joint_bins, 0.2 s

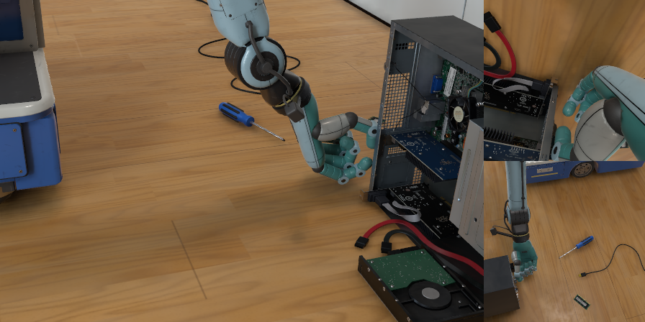R joints -76 95 38 27 -15 -23 -159, 430 766 68, 23 96 -18, -20 -13 -97, 8, tips 19 37 128, 21 74 130, 7 51 88, -12 48 78, -25 46 71. Camera 1283 236 573, -83 29 -47, 32 95 3

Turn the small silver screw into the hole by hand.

128 126 129 129 128 128 128 9 128 129 128 128 128 128 128 128 128 128 128 128 128 128 128
